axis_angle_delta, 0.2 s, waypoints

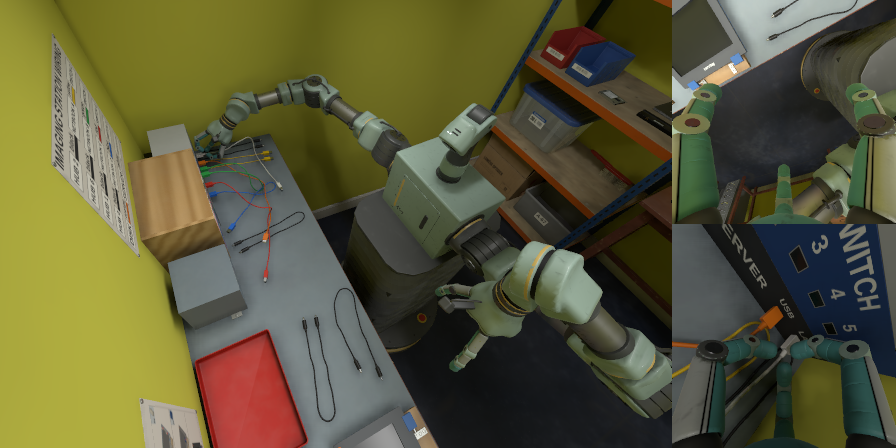R 560 -667 845, 69 -6 -72, 27 -90 34, 18, tips 0 -17 133, 14 8 133, -15 9 133. L 271 333 1126, 0 0 -100, 0 -100 0, 142, tips 0 82 147, 71 -41 147, -71 -41 147. Base. Camera 630 328 1714, -34 -45 -82, -86 50 9

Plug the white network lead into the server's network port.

right position: -2.0 1.3 1.5; rotation: 0.03 0.05 -1.00 10.4; gripper: 2.0; thumb: 0.0 0.0 0.0; index: 0.1 0.0 0.0; middle: 0.0 0.0 0.0
left position: -0.2 0.0 0.0; rotation: -0.55 -0.84 0.01 0.1
base: 0.0 0.0 0.0
